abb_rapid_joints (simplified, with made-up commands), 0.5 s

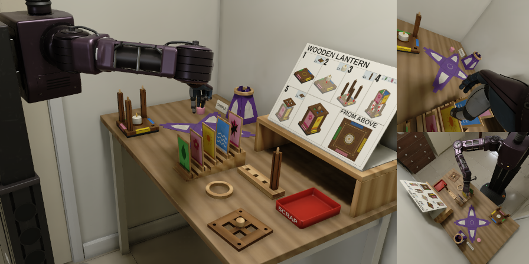R joints 90 58 -106 118 -123 47 -136, 479 -147 1016, -1 0 -100, 87 49 -1, 41, tips 12 12 105, 20 66 105, 5 66 105, -8 34 55, -18 33 50. Torso joints 759. Base. Camera -300 -1135 1512, 56 71 -42, 79 -62 1
MoveAbsJ [90.1,58.4,-106.0,118.4,-122.6,46.5,-136.0], v10, fine, tool0;
g_MoveTo 41.3;
Set_thumb [12.2,12.5,104.9];
Set_index [19.8,66.4,105.5];
Set_middle [5.1,66.3,105.2];
Set_ring [-8.4,33.8,55.4];
Set_little [-17.5,32.9,49.6];
Set_torso [758.9];
Set_base [0.0,0.0,0.0];

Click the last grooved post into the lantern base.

MoveAbsJ [91.6,69.3,-108.2,107.9,-116.4,41.8,-143.2], v300, fine, tool0;
g_MoveTo 41.5;
Set_thumb [12.3,12.3,104.9];
Set_index [19.7,66.4,105.4];
Set_middle [4.8,66.5,105.1];
Set_little [-17.2,33.0,49.7];
Set_torso [757.8];
Set_base [0.1,0.2,0.0];
